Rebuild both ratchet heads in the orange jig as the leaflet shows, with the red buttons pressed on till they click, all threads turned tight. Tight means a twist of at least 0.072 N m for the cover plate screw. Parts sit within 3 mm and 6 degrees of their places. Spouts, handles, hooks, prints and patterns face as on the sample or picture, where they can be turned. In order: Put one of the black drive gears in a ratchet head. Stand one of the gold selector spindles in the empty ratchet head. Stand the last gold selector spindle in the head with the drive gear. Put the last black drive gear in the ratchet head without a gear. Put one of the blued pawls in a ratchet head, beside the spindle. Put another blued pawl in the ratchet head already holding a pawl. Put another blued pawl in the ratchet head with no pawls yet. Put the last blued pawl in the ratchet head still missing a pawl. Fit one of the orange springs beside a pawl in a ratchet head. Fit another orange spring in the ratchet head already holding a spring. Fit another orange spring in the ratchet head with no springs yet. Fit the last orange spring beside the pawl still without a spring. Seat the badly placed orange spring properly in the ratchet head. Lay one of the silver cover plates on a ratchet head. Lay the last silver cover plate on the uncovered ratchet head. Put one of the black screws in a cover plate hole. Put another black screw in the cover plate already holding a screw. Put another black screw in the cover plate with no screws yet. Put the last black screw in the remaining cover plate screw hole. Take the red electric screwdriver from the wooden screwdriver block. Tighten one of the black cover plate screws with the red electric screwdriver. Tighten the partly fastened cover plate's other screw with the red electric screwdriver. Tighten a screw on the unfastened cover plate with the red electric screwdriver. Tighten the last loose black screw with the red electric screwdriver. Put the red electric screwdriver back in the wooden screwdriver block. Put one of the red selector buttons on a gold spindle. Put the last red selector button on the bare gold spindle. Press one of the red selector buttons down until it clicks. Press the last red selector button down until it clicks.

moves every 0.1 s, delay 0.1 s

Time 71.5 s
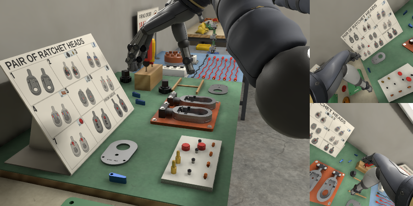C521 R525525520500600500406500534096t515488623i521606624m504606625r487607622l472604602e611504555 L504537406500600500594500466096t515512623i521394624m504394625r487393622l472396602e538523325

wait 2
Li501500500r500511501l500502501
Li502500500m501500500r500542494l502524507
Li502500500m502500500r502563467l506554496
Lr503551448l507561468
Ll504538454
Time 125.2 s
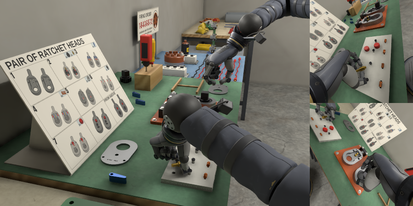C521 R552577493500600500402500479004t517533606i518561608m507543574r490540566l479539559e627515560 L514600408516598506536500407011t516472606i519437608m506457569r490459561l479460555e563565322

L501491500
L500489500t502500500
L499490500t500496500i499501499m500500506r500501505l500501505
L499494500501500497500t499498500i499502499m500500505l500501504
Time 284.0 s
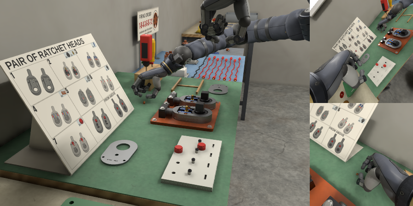C521 R489598519476592469403477507004t517533606i518561608m506544574r490540566l479539560e590547577 L534527408500600500580500440005t518467606i518438608m507456574r490460566l478461559e584529340

R500504498500496499500
R500507497500496500500
R501510496
R501509497
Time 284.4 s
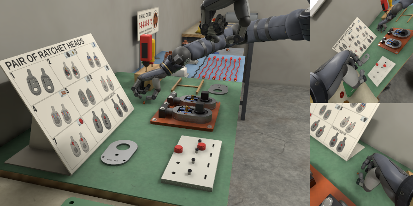C521 R489601518478592468403478502004t517533606i518561608m506544574r490540566l479539560e589547576 L534527408500600500580500440005t518467606i518438608m507456574r490460566l478461559e584529340

R500506498
hold
hold
hold
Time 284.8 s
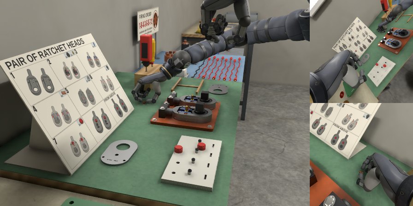C521 R489603517478592468403478502004t517533606i518561608m506544574r490540566l479539560e589548576 L534527408500600500580500440005t518467606i518438608m507456574r490460566l478461559e584529340

Rt500505500i500495500
hold
hold
Ri501495500
Ri501495500
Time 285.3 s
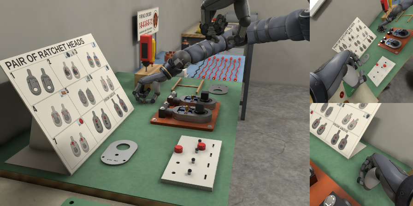C521 R489603517478592468403478502000t517538607i518556608m506543574r490540566l479539560e589548576 L534527408500600500580500440005t518467606i518438608m507456574r490460566l478461559e584529340

Rt500498499i500499499
Rt500501497i500498497m500500498r500500498l500501498
Rt501502497i500498497m500500497r500500497l500500497
Rt501504499i501496499m500500497
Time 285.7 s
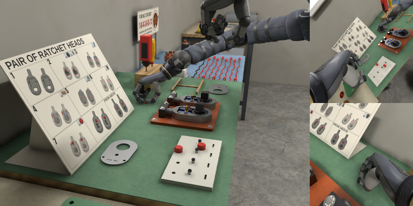C521 R489603517478592468403478502000t517536605i519555607m506544573r490540564l479539558e589548576 L534527408500600500580500440005t518467606i518438608m507456574r490460566l478461559e584529340

Rm500500497r500500497l501500497
Rt500503500i500498500m500500497r500500497
Rt500502499i500498499m500500497l500501498
R500499500r499501498
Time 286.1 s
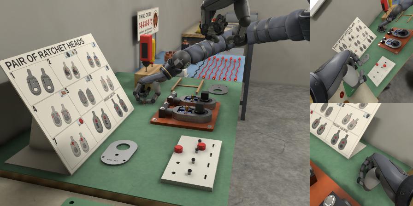C521 R489603517478592468403478502000t518536607i519555608m506544569r491540561l479539555e589548576 L534527408500600500580500440005t518467606i518438608m507456574r490460566l478461559e584529340

R500498500
R500495500
R500490500
R501483500
